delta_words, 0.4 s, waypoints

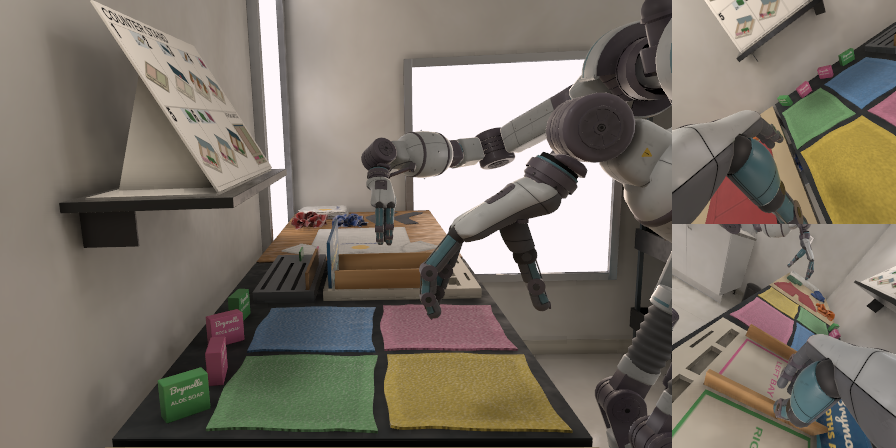R 128 311 1461, 0 100 -1, -13 -1 -99, 18, tips 21 39 153, 30 77 155, 6 77 154. L 193 238 686, 1 100 -1, 100 -1 -6, 119, tips 21 14 152, 30 -130 154, 6 -130 154. Base. Camera 434, -1 18 98, 100 4 0

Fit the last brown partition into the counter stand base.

R left 35 up 68 near 8 tipaway 1 cw 26 open 1t500499500i500500500m500500500 L right 0 B500500500
